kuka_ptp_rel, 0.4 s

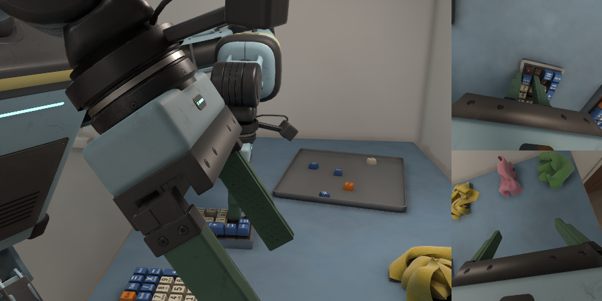R joints -24 146 61 79 -71 55 18, 690 -207 210, 52 22 -83, 39 -92 1, 110. L joints 140 51 -107 125 -82 82 97, 422 216 35, 0 1 -100, 43 -90 -1, 22. Torso joints 341. Base. Camera 805 -443 363, -50 82 -28, 85 52 1

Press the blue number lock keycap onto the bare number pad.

L: PTP_REL {A1 0.73, A2 0.10, A3 0.68, A4 -0.09, A5 1.08, A6 0.82, A7 -0.21}
